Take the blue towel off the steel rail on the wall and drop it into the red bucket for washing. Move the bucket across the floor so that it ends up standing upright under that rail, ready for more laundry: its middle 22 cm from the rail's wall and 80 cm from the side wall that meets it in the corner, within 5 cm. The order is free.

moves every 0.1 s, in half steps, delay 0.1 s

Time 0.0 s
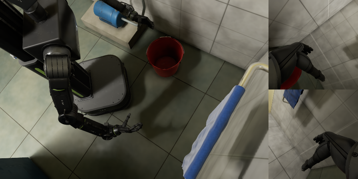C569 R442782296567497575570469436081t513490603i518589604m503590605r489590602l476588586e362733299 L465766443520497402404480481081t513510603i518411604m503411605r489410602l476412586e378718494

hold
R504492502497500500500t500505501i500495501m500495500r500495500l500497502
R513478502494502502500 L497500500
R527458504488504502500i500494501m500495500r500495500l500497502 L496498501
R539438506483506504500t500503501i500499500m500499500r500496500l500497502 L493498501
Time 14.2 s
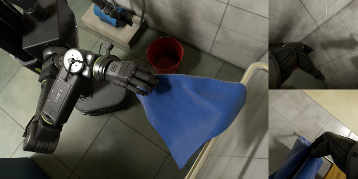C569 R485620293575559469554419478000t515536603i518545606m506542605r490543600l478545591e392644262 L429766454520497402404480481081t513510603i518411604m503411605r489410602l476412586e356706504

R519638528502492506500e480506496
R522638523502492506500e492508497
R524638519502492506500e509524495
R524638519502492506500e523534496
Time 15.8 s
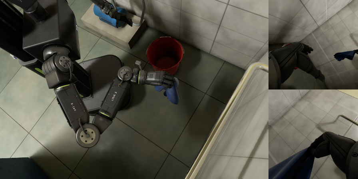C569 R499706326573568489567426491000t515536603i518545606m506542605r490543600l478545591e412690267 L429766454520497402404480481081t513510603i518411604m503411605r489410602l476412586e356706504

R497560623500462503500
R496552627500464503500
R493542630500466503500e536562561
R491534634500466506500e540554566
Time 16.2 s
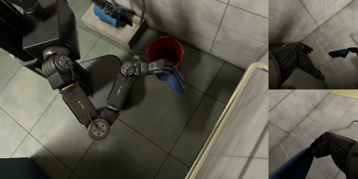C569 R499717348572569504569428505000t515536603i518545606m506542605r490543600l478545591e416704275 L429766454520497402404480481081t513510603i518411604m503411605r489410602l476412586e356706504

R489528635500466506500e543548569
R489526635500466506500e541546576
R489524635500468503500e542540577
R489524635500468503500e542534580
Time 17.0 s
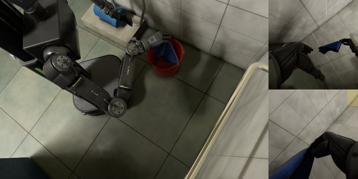C569 R496727395563573528566432531000t515536603i518545606m506541605r490543600l478545591e430719301 L429766454520497402404480481081t513510603i518411604m503411605r489410602l476412586e356706504

R491534631500464506500e533506582
R491542628500462506500e530502582
R493554621500470506500e521506587
R493570611498478507500
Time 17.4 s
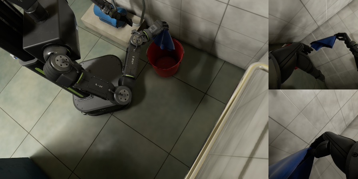C569 R494734418554575539560434545000t515536603i518545606m506541605r490543600l478545591e435721316 L429766454520497402404480481081t513510603i518411604m503411605r489410602l476412586e356706504

R493592585498492507500i498479490
R494610555495502507500e474532575
R496612527495508507500t502529483e469532556
R499602508495508507500m498491495e471526540
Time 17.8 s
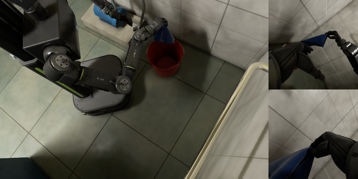C569 R493749432549578540560437549000t516536603i518545606m506541605r490543600l478545591e434725330 L429766454520497402404480481081t513510603i518411604m503411605r489410602l476412586e356706504

R502580499497508505500e475522529
R500556497e481516521
R497532497
hold
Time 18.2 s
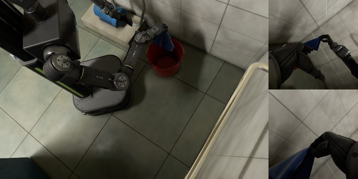C569 R493763433548580536564439548000t516536603i518545606m506541605r490543600l478545591e430729336 L429766454520497402404480481081t513510603i518411604m503411605r489410602l476412586e356706504

hold
R500500497
hold
hold
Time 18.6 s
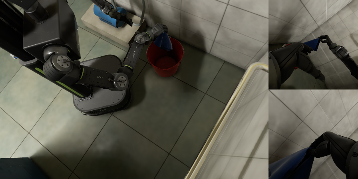C569 R493764433548580536564440548000t516536603i518545606m506541605r490543600l478545591e429729337 L429766454520497402404480481081t513510603i518411604m503411605r489410602l476412586e356706504

hold
hold
hold
hold
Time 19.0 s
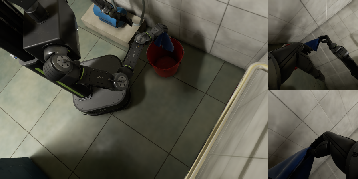C569 R493764433548580536564440548000t516536603i518545606m506541605r490543600l478545591e429729337 L429766454520497402404480481081t513510603i518411604m503411605r489410602l476412586e356706504

hold
hold
R499506498e500508503 L499506498e500510500
R499520498e500522503 L499520498e500524500
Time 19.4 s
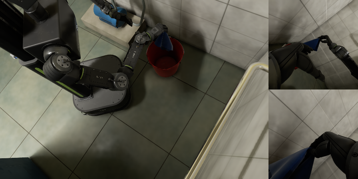C569 R493764433548580536564440548000t516536603i518545606m506541605r490543600l478545591e429729337 L429766454520497402404480481081t513510603i518411604m503411605r489410602l476412586e356706504

R499538498e500538503 L499538498e502542499
R500554500e497550505 L499554498e502556496
R500562500e497554505 L499562498e503562495
R499558498e497554505 L499558498e503560497
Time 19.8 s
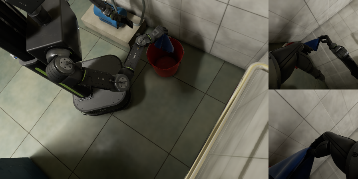C569 R493771433548580536564440548000t516536603i518545606m506541605r490543600l478545591e429734337 L429773454520497402404480481081t513510603i518411604m503411605r489410602l476412586e356711504

R499554498e500552503 L500554500e502554499
R499550498e501552502 L500550500e500552500
R499552498e501552502 L500552500e500554500
R499552498e500554503 L499552498e502554499
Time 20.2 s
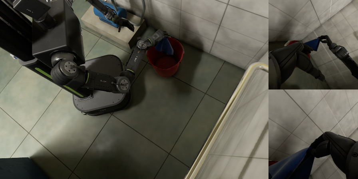C569 R493781433548580536564440548000t516536603i518545606m506541605r490543600l478545591e428743338 L429783454520497402404480481081t513510603i518411604m503411605r489410602l476412586e356721503

R499548498e501552502 L499550498e500552500
R499548498e501552502 L500550497e500552500
R499546498e503552500 L500548497e501550502
R499540498e506550498 L499540498e500544506
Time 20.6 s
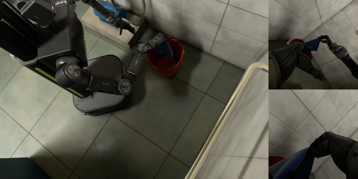C569 R493789433548580536564440548000t516536603i518545606m506541605r490543600l478545591e428752337 L429792454520497402404480481081t513510603i518411604m503411605r489410602l476412586e356730503

R500526500e506536498 L500526500e498530507
hold
hold
hold
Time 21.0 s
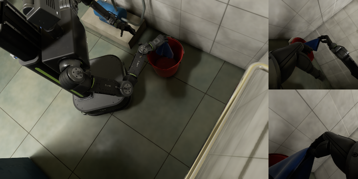C569 R493794433548580536564440548000t516536603i518545606m506541605r490543600l478545591e429759337 L429796454520497402404480481081t513510603i518411604m503411605r489410602l476412586e356736504

L499500498
R499500498
hold
hold
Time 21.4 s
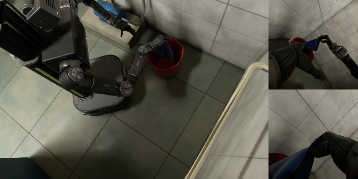C569 R493794433548580536564440548000t516536603i518545606m506541605r490543600l478545591e429759337 L429796454520497402404480481081t513510603i518411604m503411605r489410602l476412586e356736504

hold
hold
hold
Rt501527485i498481491m498492495r500501501l499502501
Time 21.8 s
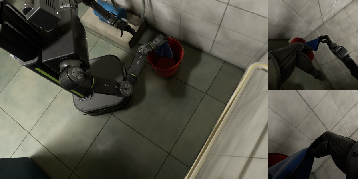C569 R493794433548580536564440548000t516536603i518545606m506541605r490543600l478545591e429759337 L429796454520497402404480481081t513510603i518411604m503411605r489410602l476412586e356736504

Rt499508497i499499499m498505500r499511503l498510502
Rt497478502i500523501m498530502r499528503l498527501
Rt498463501i500533499m500536502r500531502l499531498
Rt498460501i500531499m501534500l500522497
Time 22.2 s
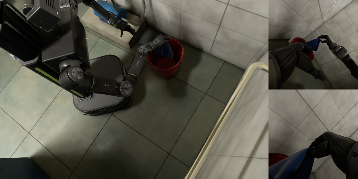C569 R493794433548580536564440548015t514528604i518556607m503556607r489561604l475563593e429759337 L429796454520497402404480481081t513510603i518411604m503411605r489410602l476412586e356736504

Rt499477499m501517498r501512499l502510497
Rt500492499r500507498
L499498498
R496500495
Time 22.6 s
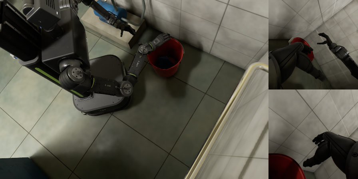C569 R493794433548580536564440548070t513498605i518581606m504581605r490579602l477579590e429759337 L429796454520497402404480481081t513510603i518411604m503411605r489410602l476412586e356736504

R488506489r500501500
R476514481
R461524470
R448530460502502499500
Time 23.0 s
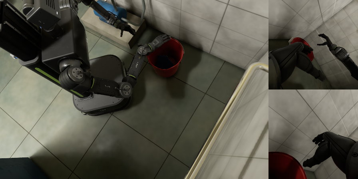C569 R491795431548580536564440548070t513498604i518581606m504581605r489581602l477579590e428760335 L429796454520497402404480481081t513510603i518411604m503411605r489410602l476412586e356736504

R432540448503502497500
R421550441e438532443
R416558438502500496500e431528441
R417568439502500496500e432524448
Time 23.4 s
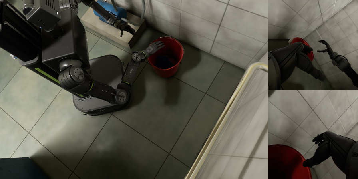C569 R479802423550579537564438546070t513498604i518581606m504581605r489581602l477579590e419765328 L429796454520497402404480481081t513510603i518411604m503411605r489410602l476412586e356736504

R426578445
R440582454503500497500
R457582468
R473572481
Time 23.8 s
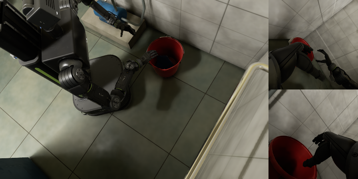C569 R468815414551577537562437546070t513498604i518581606m504581605r489581602l477579590e408769320 L429796454520497402404480481081t513510603i518411604m503411605r489410602l476412586e356736504

R485556489
R492538494
hold
R497508497
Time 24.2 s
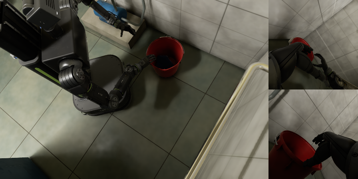C569 R465824412551577538562436545070t513498604i518581606m504581605r489581602l477579590e405770322 L429796454520497402404480481081t513510603i518411604m503411605r489410602l476412586e356736504

hold
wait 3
R502500499
hold
hold
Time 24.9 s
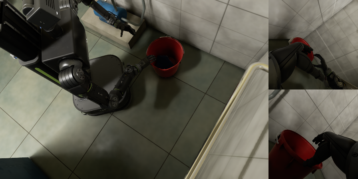C569 R465825412551577538562436546070t513498604i518581606m504581605r489581602l477579590e405770322 L429796454520497402404480481081t513510603i518411604m503411605r489410602l476412586e356736504

hold
R503510500t500505500i500497500m500496500r500495500l500490502
R503522500500498497500i500496500m500495500l500489502
R503542503t500505500i500496500m500495500r500495500
R504556505t500505500i500496500m500495500r500495500l500494500
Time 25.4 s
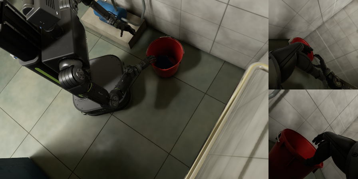C569 R465827412552577538562436546063t513502605i518578606m504577605r489577602l477570592e406770324 L429796454520497402404480481081t513510603i518411604m503411605r489410602l476412586e356736504

R502564506t500505500i500496500m500495500r500495500l500495500
R505564506t500505500i500496500m500495500r500495500l500495500
R504554505t500505500i500496500m500495500r500495500l500495500
R504540502500500500500t500504500i500496500m500495500r500495500l500495500
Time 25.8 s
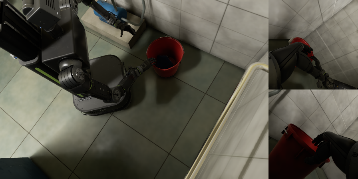C569 R466838413552576538561435546052t513507605i517573606m504571605r490571602l477564592e408770332 L429796454520497402404480481081t513510603i518411604m503411605r489410602l476412586e356736504

R501522502t500505500i500496500m500495500r500495500l500495500
Rt500504500i500496500m500495500r500495500l500495500
Rt500504500i500495500m500495500r500495500l500495500
Rt500504500i500495500m500495500r500495500l500495500
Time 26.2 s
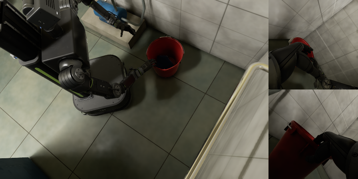C569 R467842413552576539561435546041t513513605i517568606m504565605r490565602l477557592e409770338 L429796454520497402404480481081t513510603i518411604m503411605r489410602l476412586e356736504

Rt500504500i500495500m500495500r500495500l500495500
Rt500505500i500494500m500495500r500495500l500495500
Rt500505500i500494500m500495500r500495500l500495500
Rt500505500i500494500m500495500r500495500l500501500
